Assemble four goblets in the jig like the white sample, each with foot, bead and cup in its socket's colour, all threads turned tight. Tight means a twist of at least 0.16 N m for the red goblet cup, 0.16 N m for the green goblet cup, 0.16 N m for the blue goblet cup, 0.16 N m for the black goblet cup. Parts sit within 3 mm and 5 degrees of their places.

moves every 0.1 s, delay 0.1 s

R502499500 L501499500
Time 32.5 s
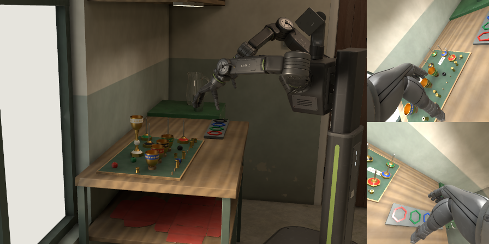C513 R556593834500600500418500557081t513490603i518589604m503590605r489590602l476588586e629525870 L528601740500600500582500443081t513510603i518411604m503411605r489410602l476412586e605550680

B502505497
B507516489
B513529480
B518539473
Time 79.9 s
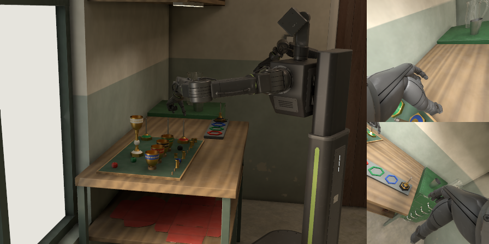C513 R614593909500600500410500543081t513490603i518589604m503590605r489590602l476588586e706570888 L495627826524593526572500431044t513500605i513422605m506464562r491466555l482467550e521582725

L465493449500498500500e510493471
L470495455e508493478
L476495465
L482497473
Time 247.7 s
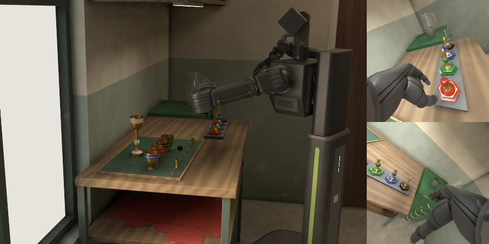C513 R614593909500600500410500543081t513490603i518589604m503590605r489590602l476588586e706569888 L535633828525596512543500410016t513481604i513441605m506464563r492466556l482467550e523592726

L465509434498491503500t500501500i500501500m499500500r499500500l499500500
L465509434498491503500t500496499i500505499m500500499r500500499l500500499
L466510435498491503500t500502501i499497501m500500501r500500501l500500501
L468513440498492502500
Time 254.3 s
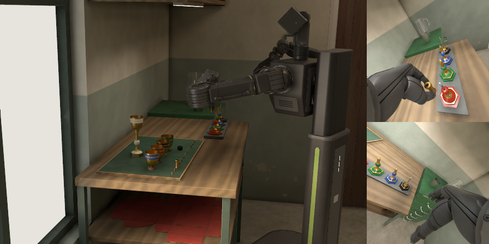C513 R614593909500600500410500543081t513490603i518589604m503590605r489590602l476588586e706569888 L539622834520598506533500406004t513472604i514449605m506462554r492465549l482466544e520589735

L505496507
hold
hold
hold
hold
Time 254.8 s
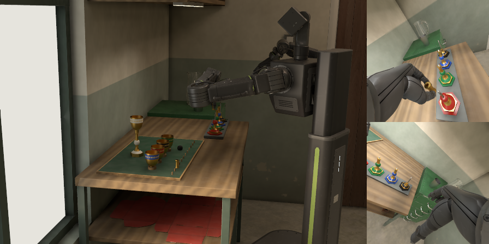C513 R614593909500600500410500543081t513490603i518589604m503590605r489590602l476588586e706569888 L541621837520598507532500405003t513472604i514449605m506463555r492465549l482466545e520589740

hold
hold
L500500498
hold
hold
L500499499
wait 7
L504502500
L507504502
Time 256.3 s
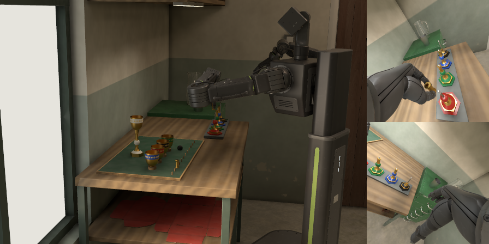C513 R614593909500600500410500543081t513490603i518589604m503590605r489590602l476588586e706569888 L541621837520598507532500405003t513472604i514449605m506463555r492465549l482466545e520589739

L508506502
L506505501
L503505500
L501505500
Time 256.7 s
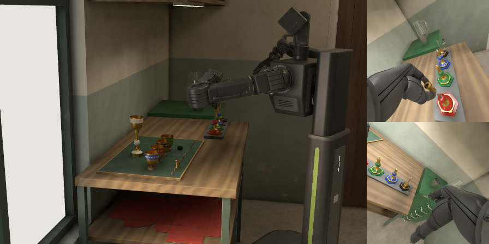C513 R614593909500600500410500543081t513490603i518589604m503590605r489590602l476588586e706569888 L542622838520598507532500405003t513472604i514449605m506463555r492465549l482466545e520590741

L501505499
L501505499
hold
hold
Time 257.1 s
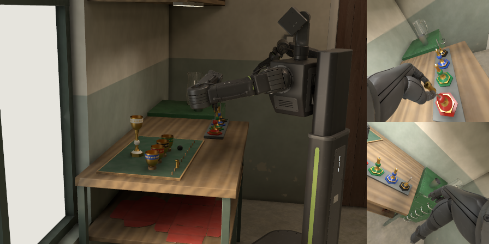C513 R614593909500600500410500543081t513490603i518589604m503590605r489590602l476588586e706569888 L543624838520598507532500405003t513472604i514449605m506463555r492465549l482466545e520590741

L500501499
hold
hold
hold
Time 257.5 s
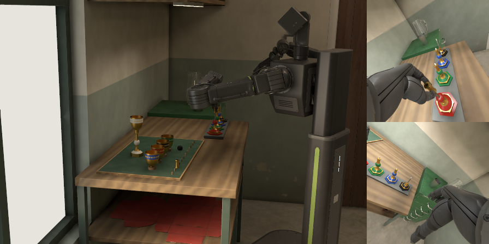C513 R614593909500600500410500543081t513490603i518589604m503590605r489590602l476588586e706569888 L543625838520598507532500405003t513472604i514449605m506463555r492465549l482466545e520591741

hold
L500506499
L500512499
L500520499
L501523499
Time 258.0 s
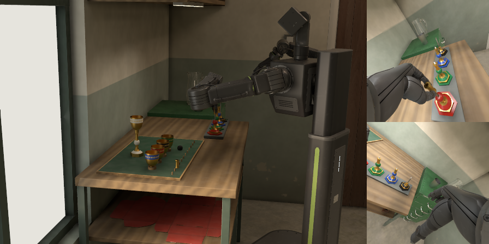C513 R614593909500600500410500543081t513490603i518589604m503590605r489590602l476588586e706569888 L543627838520598507532500405003t513472604i514449605m506463555r492465549l482466545e520592740

L501521499
L501516499t501496499i500504499m500500501
L500510499t500499500i500501500m500500501
L500506499t500501500i500499500m500500499
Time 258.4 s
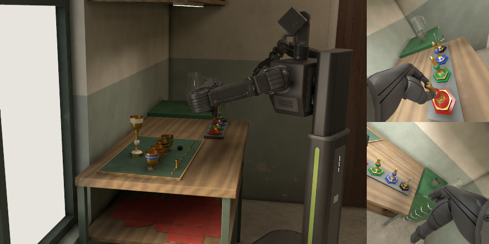C513 R614593909500600500410500543081t513490603i518589604m503590605r489590602l476588586e706569888 L543633838520598507532500405004t513472604i513449606m506463556r492465549l482466545e521595740

Lt500501500i500499500m500500499
Lt500502500i500498500
Lt500502500i500497500
Lt500505500i500495500m500500501r500500501l500500501
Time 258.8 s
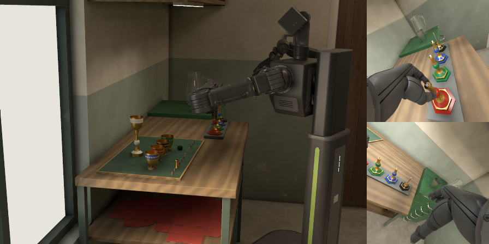C513 R614593909500600500410500543081t513490603i518589604m503590605r489590602l476588586e706569888 L543634838520598507532500405006t513474605i513448606m506463555r492465549l482466545e521596740

Lt500504500m500499503l500501503
Li499497500m500500505r500500502l500501503
Lm499500505l500501503
L499495498m499500504r500500502
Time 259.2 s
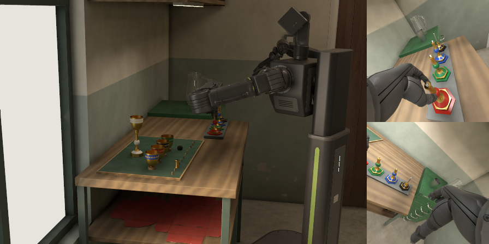C513 R614593909500600500410500543081t513490603i518589604m503590605r489590602l476588586e706569888 L543635838520598507532500405013t513478605i513442606m506463559r492465551l482467548e521596740

L496487497
L492477496r500500502l500500501
L490467495m500500501
L491464495r500500502
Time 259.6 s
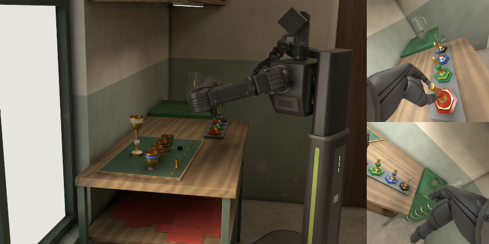C513 R614593909500600500410500543081t513490603i518589604m503590605r489590602l476588586e706569888 L541630838520598507532500405014t513479605i513442606m505463562r492465553l482468549e521594739

L494467496
L497476498r500501501
L499486499
Lr500501501
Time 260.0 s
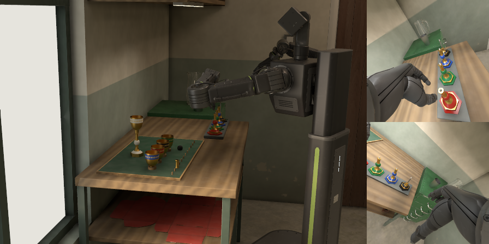C513 R614593909500600500410500543081t513490603i518589604m503590605r489590602l476588586e706569888 L539621837520598507532500405014t513479605i513442606m505463562r492466555l482468550e520590739

L500497499
hold
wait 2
Lt500504501i500496501m500500504
Lt499513502i500486502m499497518
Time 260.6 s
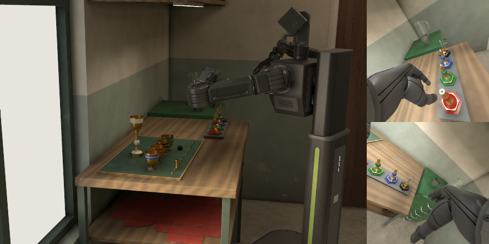C513 R614593909500600500410500543081t513490603i518589604m503590605r489590602l476588586e706569888 L539620837520598507532500405014t513479605i513442606m505463562r492466556l482468550e520589739

Lt500523500i502477500m499478536
Lt500526498i506476498m500456537
Lt500519497i505483497m501456522
Li505492498m501468506
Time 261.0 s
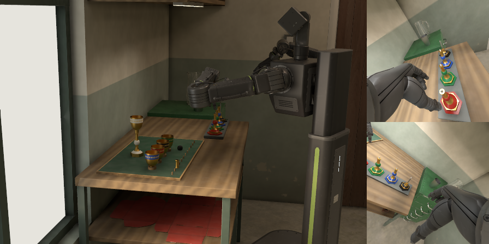C513 R614593909500600500410500543081t513490603i518589604m503590605r489590602l476588586e706569888 L539620837520598507532500405057t513500606i515419606m504443599r492466556l482468550e520589739

Lt500504499m501485500
hold
hold
L495501492500499500500t500498501i500503501m500502500e500496492
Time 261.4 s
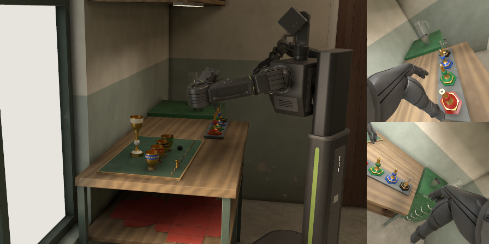C513 R614593909500600500410500543081t513490603i518589604m503590605r489590602l476588586e706569888 L539620837520598507532500405081t512510603i520412605m505411606r492466556l482468550e520589739

L489502483500498501500t500496502i500505501m500504500
L480504471499495502500t500495501i500505500m500504500
L473506460499492503500t500495501i500502500m500504500
L466508452498489503500t500495500i500498499m500504500
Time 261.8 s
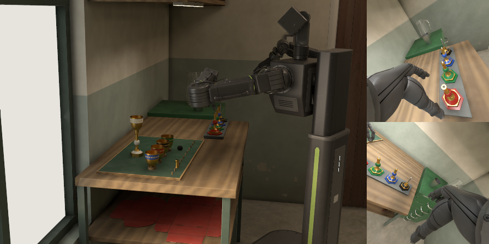C513 R614593909500600500410500543081t513490603i518589604m503590605r489590602l476588586e706569888 L536620833519598507534500406077t513506604i520419607m505414605r492466556l482468550e520588734

L462510446498487504500i500497498m500504500
L460510443498486504500t500499500i500493498m500501500
L459510441497486505500t500494501i500497499m500503500r500500499
L459510441497486505500t500499500i500497498m500502500r499500500
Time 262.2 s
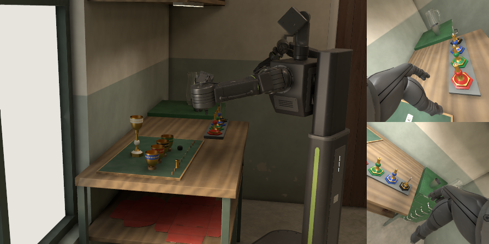C513 R614593909500600500410500543081t513490603i518589604m503590605r489590602l476588586e706569888 L525623818514599508546500411070t513502605i519420607m505418605r492466556l482468550e524586718

L459510441496486504500r499500500
L458511441496486504500i501497498r500500501
L458510441496486504500
L458510441497486504500i501497498
